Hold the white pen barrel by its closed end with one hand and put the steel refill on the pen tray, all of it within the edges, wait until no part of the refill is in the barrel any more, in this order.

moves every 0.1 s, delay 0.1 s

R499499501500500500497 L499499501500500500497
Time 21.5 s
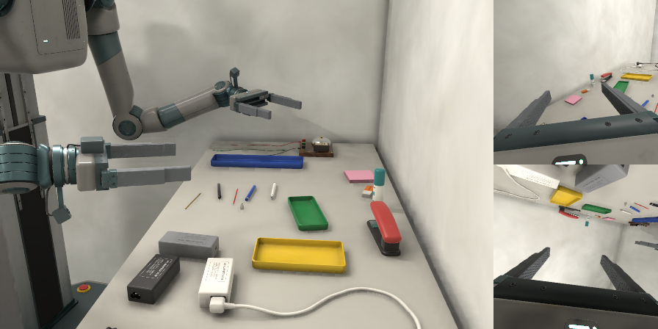C519 R474567443594507534466498594128e329575438 L529575584572507431431505428128e399593630

R501500502499499500500 L499500496501501500500
R504501504497499501492 L498501488503502501491
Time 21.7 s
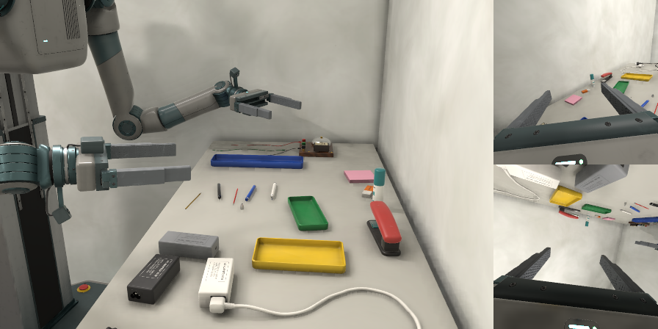C519 R474567443594507534466498594125e329575438 L529575584572507431431505428125e399593630

R510504509492497502500 L496503475506505502500
R516507515488495503490 L494505464510508504490
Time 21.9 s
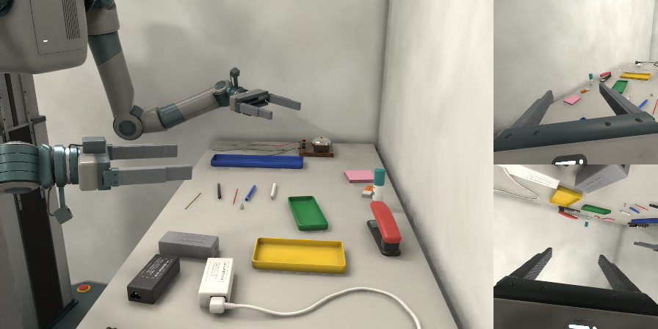C519 R476567444593509535465501594117e331575437 L529575581571510430429506430117e400593630

R522511519484493504500 L493507457513511505500
R525513522481492504490 L492508454516513506489
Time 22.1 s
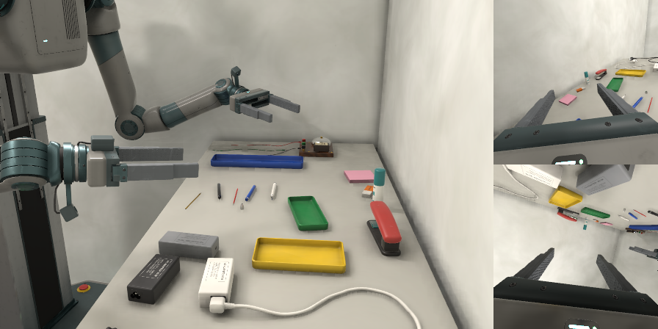C519 R478569446592512537462506592107e332574435 L528576575568515428426508433107e402593630

R527514523479491505500 L491510455517514507500
R528514524479491505490 L491510459517514507490
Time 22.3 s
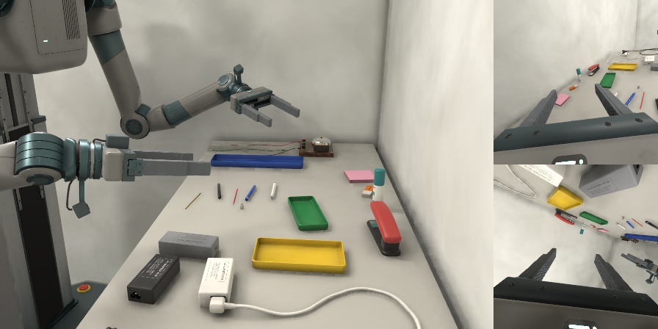C519 R484572451589520540456518588097e340572431 L527578565559527424420512442096e409591630

R528514523479491505500 L491510464517514507500
R528514523479491505490 L492511468518514507490
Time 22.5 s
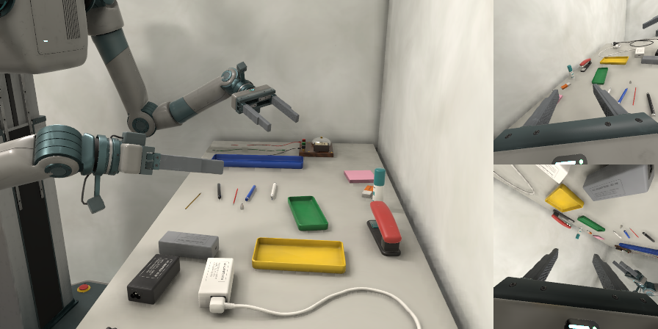C519 R488574454587526541452526584087e344571429 L526580560554534423416513448086e413591630

R527514523478491505500 L492511472518514507500
R527514523478491506490 L493512475518515507490
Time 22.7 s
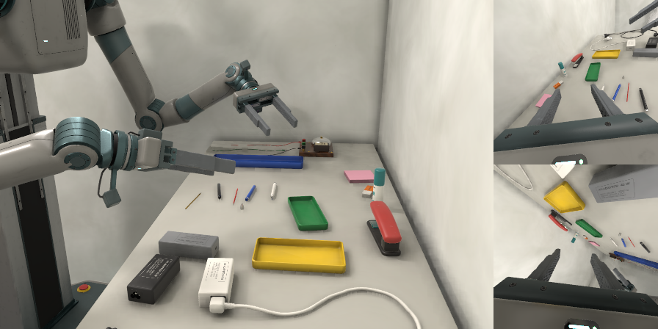C519 R493576458584533542447535578077e351571428 L525582554546544423411515456076e419589630

R527515523479491506500 L492512477517515507500
R528514522479491505490 L493512480518515507489
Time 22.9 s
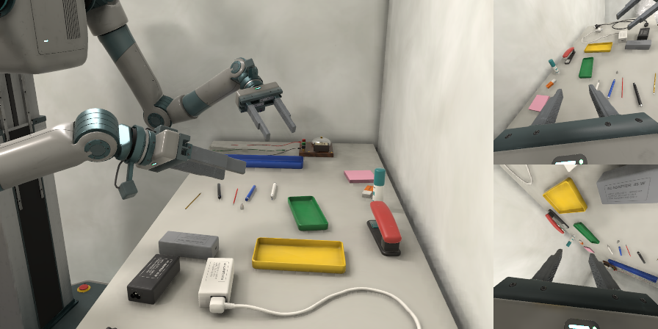C519 R499580463580543542441544568067e362570427 L524584549535556425406515468066e431584630

R528514522479491505500 L492514483518514507500
R528513521479491505490 L493515485518514507490
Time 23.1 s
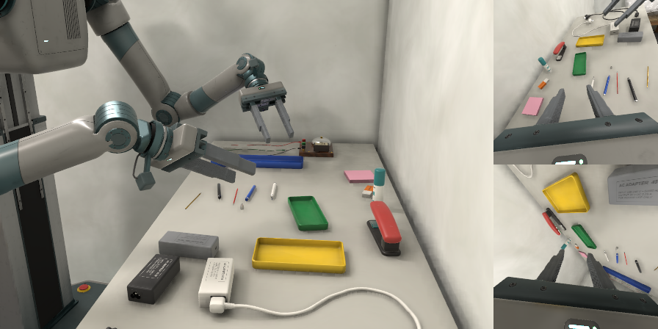C519 R502582466578548540438549561057e366569427 L523586546528563428404514475055e434582629

R527513522479491505500 L493516488517514507500
R527514521478492505490 L494517489517514507490
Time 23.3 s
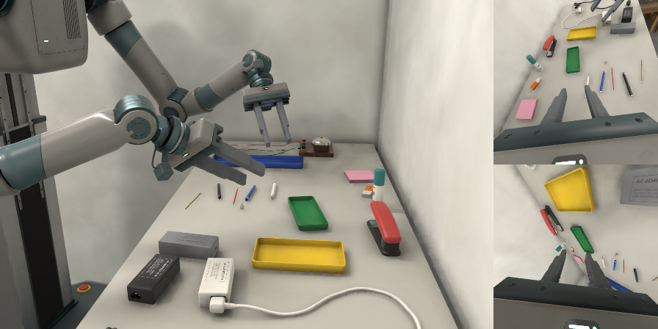C519 R509585470573557537432555548047e378568428 L522590543517573434402511487045e444577627

R527514521478491505500 L494520491518514507500
R528513521478491505490 L494522492518514507495
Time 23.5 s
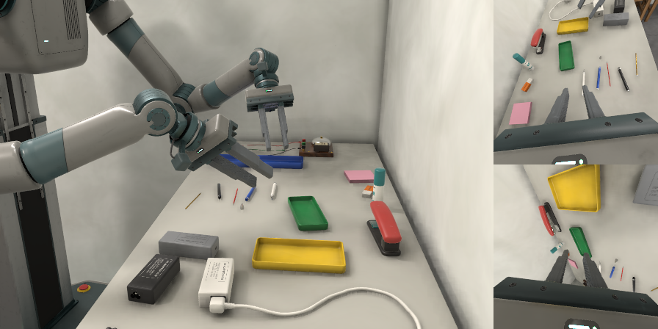C519 R513588474570563533429559537037e386567430 L521593541509580441400508496035e450573624

R528512520479491505500 L494523494516513506500
R527512521479492505491e550491522 L495523495513511505500
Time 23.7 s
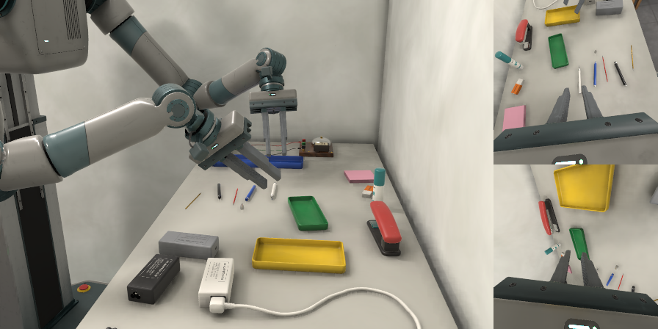C519 R518590477566569529425561526027e395565433 L520598540501586449400504505030e455570620

R526512519480492505500 L496520496509507503500
R525511519481492505500 L497515497
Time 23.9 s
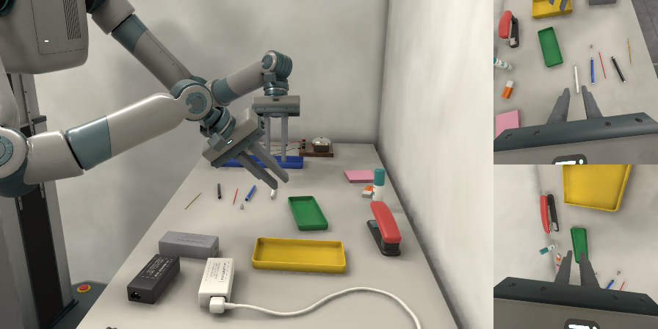C519 R523593481563574523423562514018e403563437 L520602539496589455401500510030e457568618

R521509515484493504500 L498508498
R515506511488495503500
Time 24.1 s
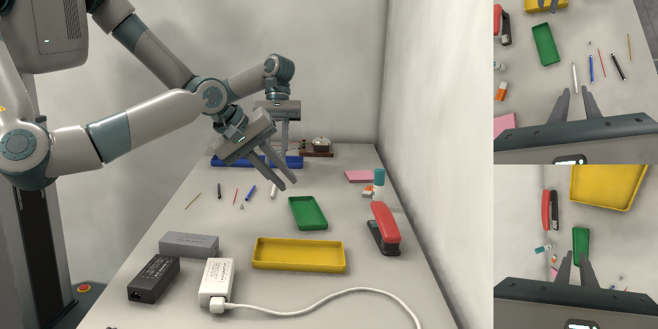C519 R526594483561577519421561506018e406562439 L520603538495590456401500511030e458568617

R508503506492497502500
R502500502496499501497
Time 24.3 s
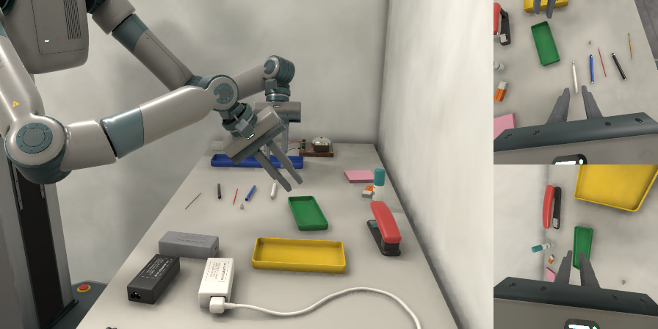C519 R529595485559579515420560500018e412561441 L520604538495590456401500511030e457568617

L499499500
R499499501
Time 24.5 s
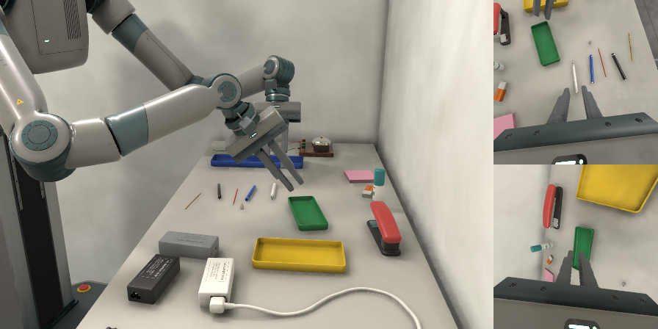C519 R529596485559580514420559498015e413560442 L520604538495590456401500511030e457568617

hold
hold
hold
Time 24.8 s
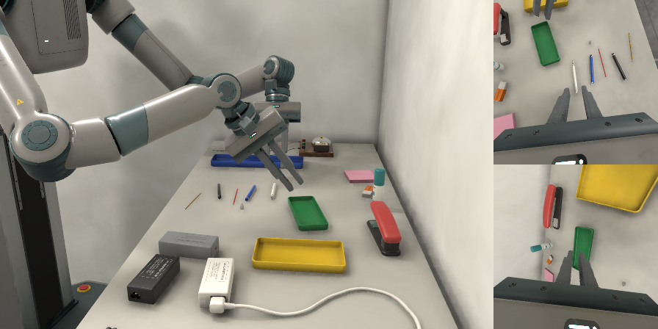C519 R529596485559580514420559498015e414560442 L520604538495590456401500511030e457568617

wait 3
R498498500 L498498500
hold
hold
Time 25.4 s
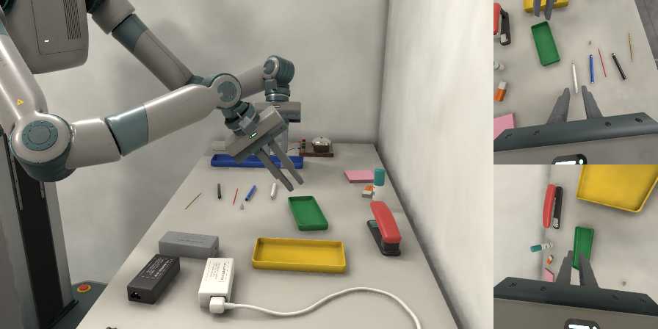C519 R529596485559580514420559498015e413560442 L520604538495590456401500511030e457568617

hold
L499500500500500500490
L499504499
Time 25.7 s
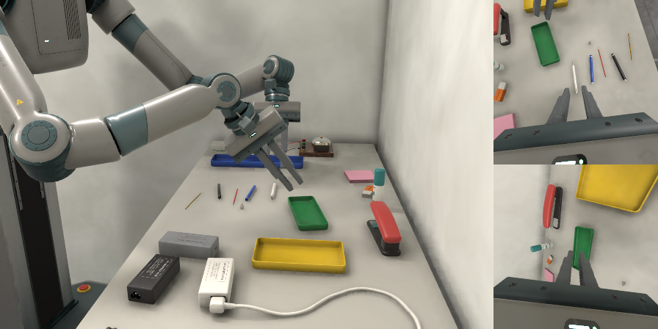C519 R529595485559580514420559498015e413560442 L519604538495590456401500511030e457568617

L499510496
L498520492
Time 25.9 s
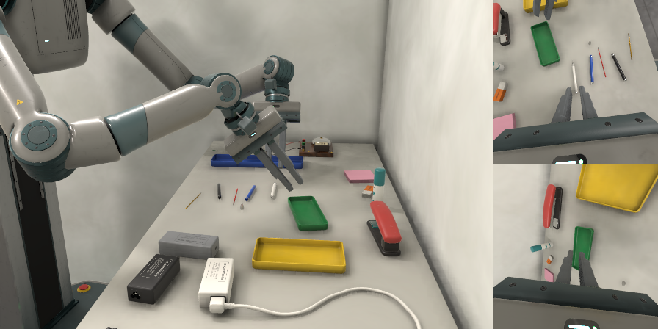C519 R529595485559580514420559498015e413560442 L519604538495590456401500511020e457568617

L498527489500501500500
L498526491
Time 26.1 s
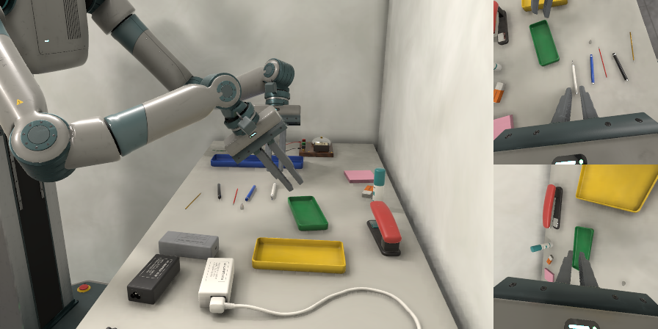C519 R529595485559580514420559498015e413560442 L519607537495590456401500511020e457569616

L499519494
L499510498
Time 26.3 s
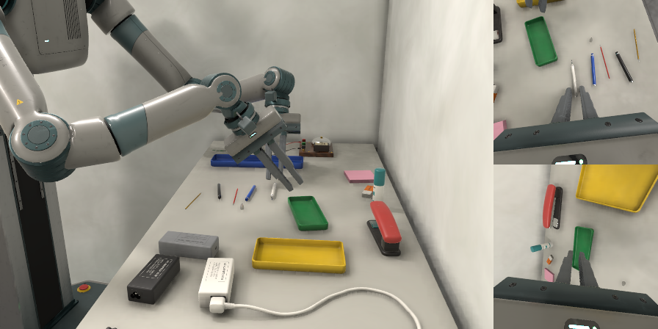C519 R529596485559580514420559498015e413560442 L519612535494590456401500512020e456570614

hold
L499500500
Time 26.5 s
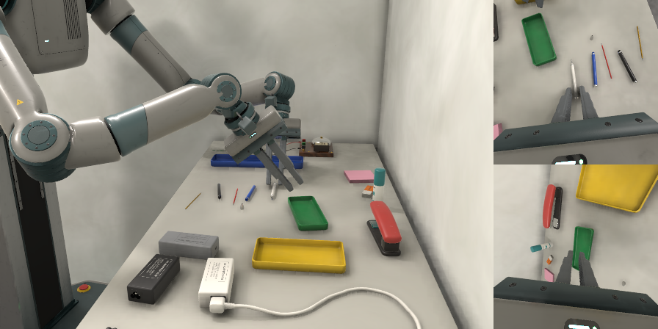C519 R529596485559580514420559498015e413560442 L519615534494590456401500512020e455570613

hold
L499499500500500500480
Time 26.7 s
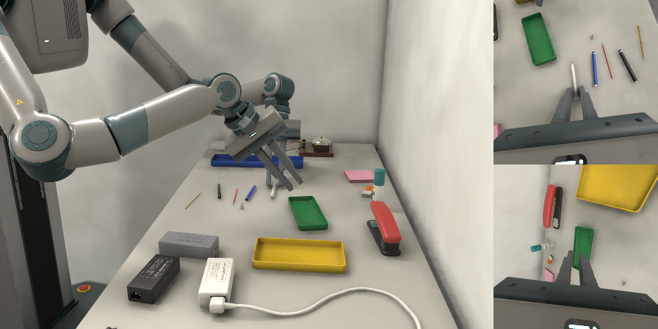C519 R529595485559580514420559498015e413560442 L519615534495590456401500512020e455570613

hold
hold
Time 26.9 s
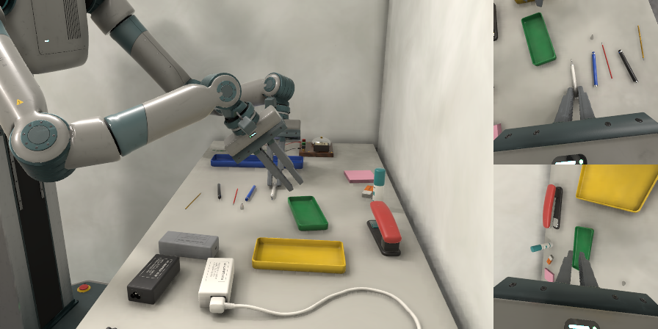C519 R529595485559580514420559498015e413560442 L519615534495590456401500512008e455570613

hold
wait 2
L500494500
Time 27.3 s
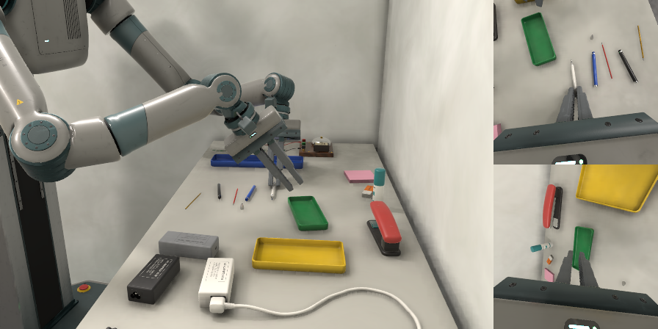C519 R529595485559580514420559498015e413560442 L519615534495590456401500512008e455570613

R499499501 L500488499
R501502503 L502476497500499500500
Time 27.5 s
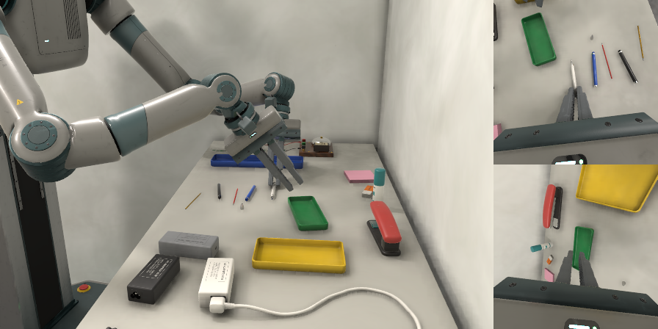C519 R529595485559580514420559498015e413560442 L519614534495590456401500512008e455570613

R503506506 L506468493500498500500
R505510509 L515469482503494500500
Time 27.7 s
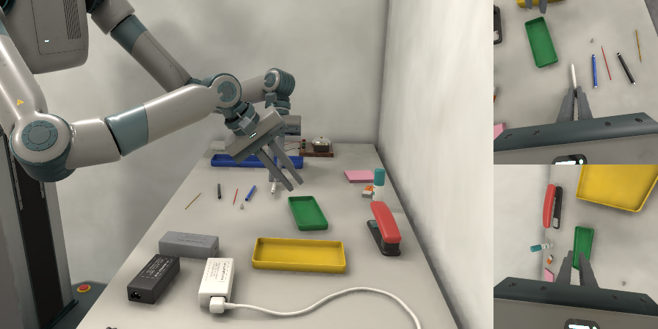C519 R530596486559580514420560498015e414560443 L520609533495590456401500511009e457569612

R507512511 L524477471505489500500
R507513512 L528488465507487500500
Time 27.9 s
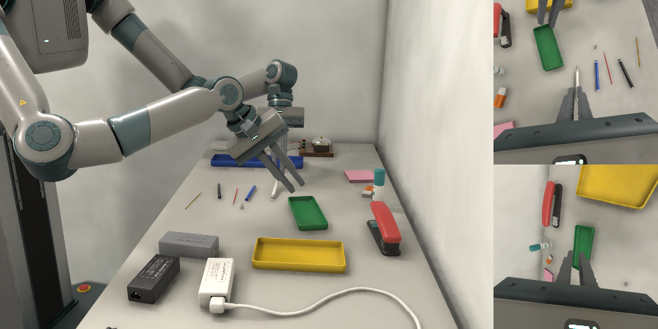C519 R530598487559580514420559498015e414560444 L522605531496590457400499508002e458567611

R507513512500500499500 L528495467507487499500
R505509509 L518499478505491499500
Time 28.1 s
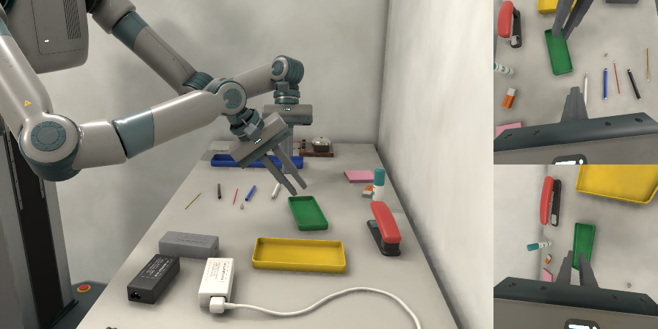C519 R532601490559580514420560498015e416561447 L529604523499592462400499498000e464561600

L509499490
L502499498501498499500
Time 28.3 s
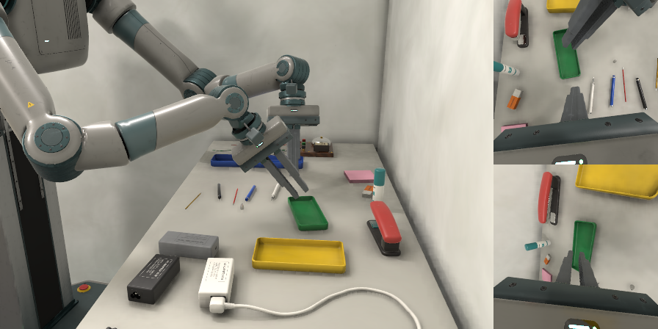C519 R533602491559579514420560498015e416562448 L531604520501593464400499494000e465559596

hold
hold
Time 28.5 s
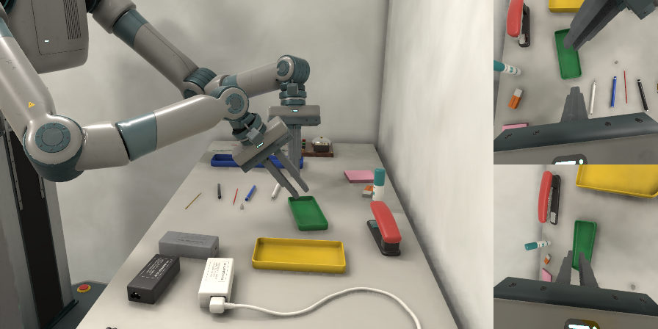C519 R533602491559579514420560498015e416562448 L532604520502593464400499494000e465559596

L499499501500500500520
L497500504500502500500
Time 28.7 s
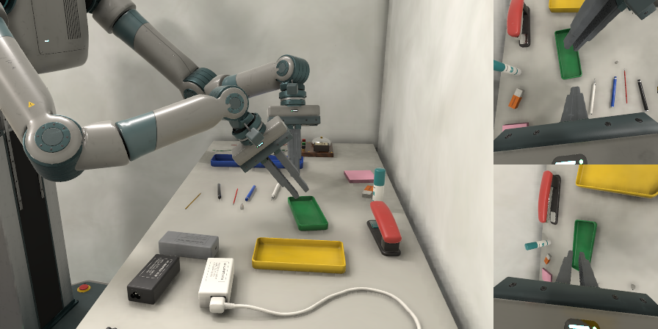C519 R533602491559579514420560498015e416562448 L532604520502593464400499493002e465559596

L494501508500504500500
L489503516500508500500
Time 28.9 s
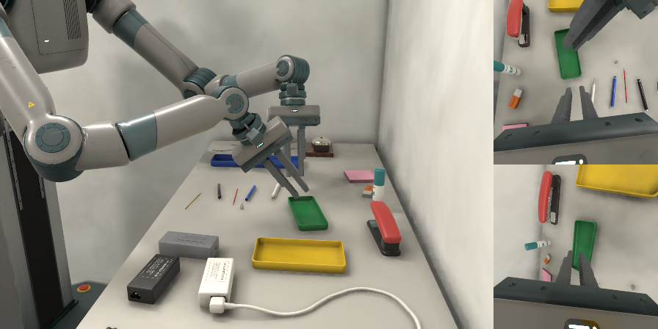C519 R533602491559579514420560498015e416562448 L531604521501593464400499495020e465559596

L483505523500512500500
L479508531500516500500
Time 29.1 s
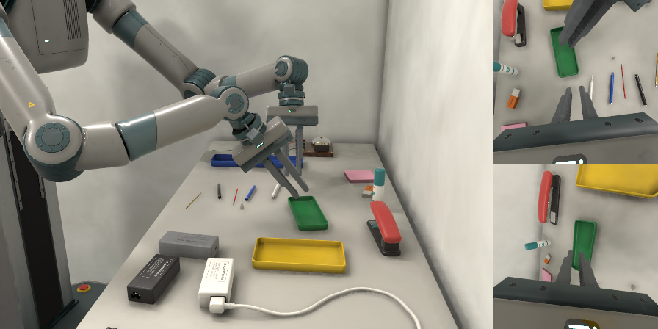C519 R533602491559579514420560498015e416562448 L529605524499593464400500501020e464561600

L477511534500518500500
L481518526500515500500
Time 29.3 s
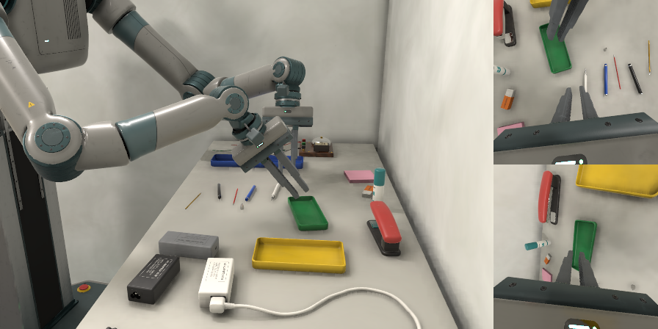C519 R533602491559579514420560498015e416562448 L526606528497593465400500509020e463562603

L485524515500510500500
L492523505
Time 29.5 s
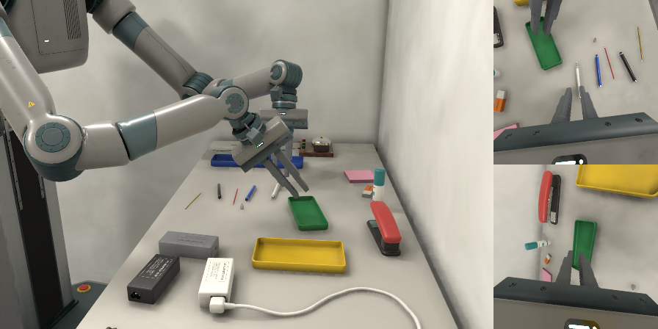C519 R533602491559579514420560498015e416562448 L523609533494593465402500518020e462564608

L495517500
L498508499
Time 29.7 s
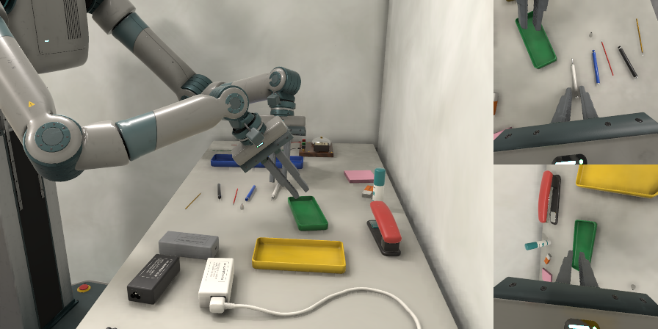C519 R533602491559579514420560498015e416562448 L521613534493593465402500520020e460566609

hold
hold
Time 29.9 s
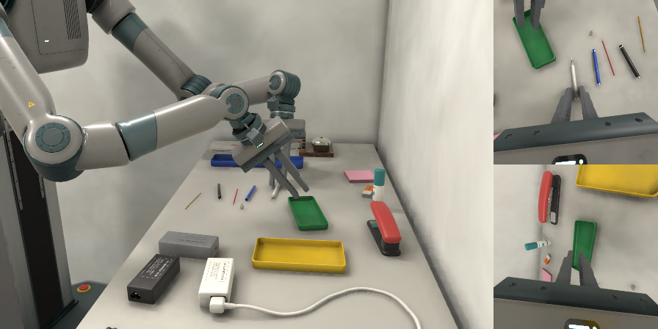C519 R533602491559579514420560498015e416562448 L521615533493593465402500520020e460566608

L499500500500500500480
hold
